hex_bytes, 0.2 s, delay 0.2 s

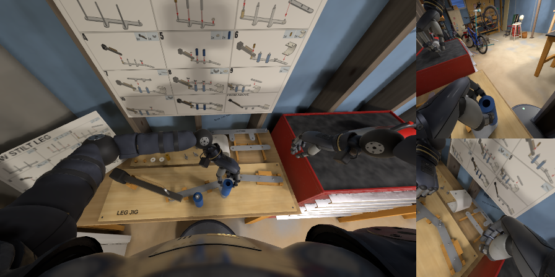R 348 473 277, -9 100 -1, -47 -3 88, 3, tips 15 38 125, 21 56 125, 4 56 125, -13 57 122, -28 58 109. L 81 563 183, -1 90 -44, -100 4 9, 19, tips 14 -22 124, 15 -69 125, 6 -45 63, -10 -43 56, -22 -41 51. Base. Camera 724, 0 81 59, 100 0 0

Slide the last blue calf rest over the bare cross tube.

800800800800800800F718008008008008008008008008008008008008008008007B9801891800800800F45800800800800800800800800800800800800800800800800800800
